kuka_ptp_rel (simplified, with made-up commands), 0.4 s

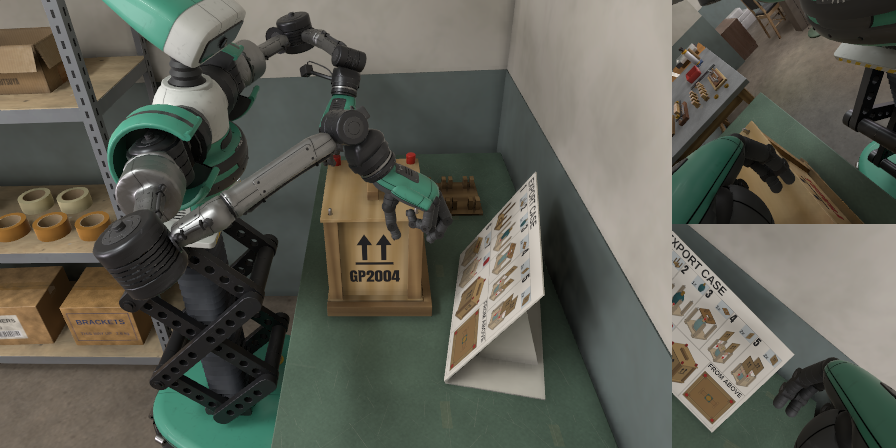R joints 103 81 -77 114 -101 78 -146, 487 -335 374, -1 0 -100, 100 0 -1, 40, tips 15 19 124, 24 74 125, 6 74 125, -10 40 66, -21 40 59. L joints 109 62 -95 128 124 -64 -44, 320 81 301, 0 1 -100, 25 97 1, 39, tips 15 -20 125, 24 -74 126, 6 -74 125, -10 -40 66, -21 -39 59. Torso joints 267. Base. Camera 442 -1067 899, -9 82 -57, 100 7 -6

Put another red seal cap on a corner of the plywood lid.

R: PTP_REL {A1 -0.45, A2 -0.14, A3 -0.39, A4 -0.16, A5 -0.32, A6 -0.51, A7 0.06}
R: GRIP(39.7)
L: PTP_REL {A1 1.62, A2 -0.60, A3 1.65, A4 -1.28, A5 2.43, A6 -2.11, A7 0.69}
L: GRIP(39.8)
SET_torso({t1 3.1})
